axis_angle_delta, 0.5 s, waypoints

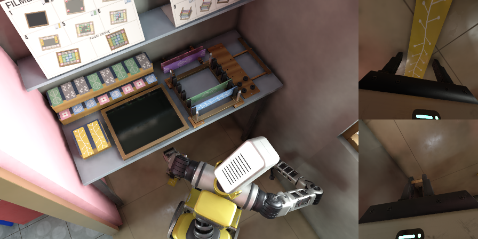R 410 -212 288, 12 10 -99, -62 78 0, 21. L 169 339 16, 0 0 -100, 1 -100 0, 78. Base. Camera -316 46 2049, 41 20 -89, 42 -91 -1

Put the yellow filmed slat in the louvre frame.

right position: 0.0 0.0 0.0; rotation: 0.68 -0.73 -0.03 0.1; gripper: 0.0
left position: 0.3 -0.1 -0.8; rotation: 0.04 -0.99 -0.13 0.4
base: 0.0 0.0 0.0
